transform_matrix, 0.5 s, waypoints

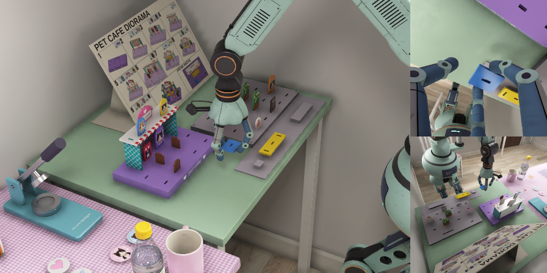R 436 66 75, 1 0 -100, -16 -99 0, 48, tips 0 -41 146, 24 12 149, -24 13 149. Base. Camera 16 1254 981, 31 -76 -57, -93 -35 -4
matrix: 0.987 -0.163 0.008 0.436 -0.163 -0.987 0.000 0.066 0.007 -0.001 -1.000 0.075; gripper: 0.048; thumb: 0.000 -0.041 0.146; index: 0.024 0.012 0.149; middle: -0.024 0.013 0.149
base: 0.000 0.000 0.000

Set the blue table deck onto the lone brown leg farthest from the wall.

matrix: 0.988 -0.155 0.006 0.546 -0.155 -0.988 -0.011 0.129 0.008 0.010 -1.000 0.097; gripper: 0.033; index: 0.019 0.012 0.148; middle: -0.020 0.012 0.147
